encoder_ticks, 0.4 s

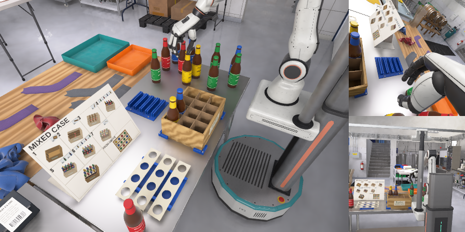R joints 3 5 108 24 55 -84, 604 89 274, 0 0 -100, 71 71 0, 40, tips 21 36 176, 34 97 178, 9 97 178, -14 57 93, -31 55 84. Torso joints 522. Base. Camera 137 1034 859, 34 -61 -71, -88 -48 0
2080,2108,3274,2316,2670,1092,40,21,36,176,34,97,178,9,97,178,-14,57,93,-31,55,84,522,0,0,2048

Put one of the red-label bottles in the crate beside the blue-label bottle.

2188,2205,3157,2295,2762,983,41,21,36,176,34,97,178,9,98,178,-14,58,93,-30,56,84,522,0,0,2048
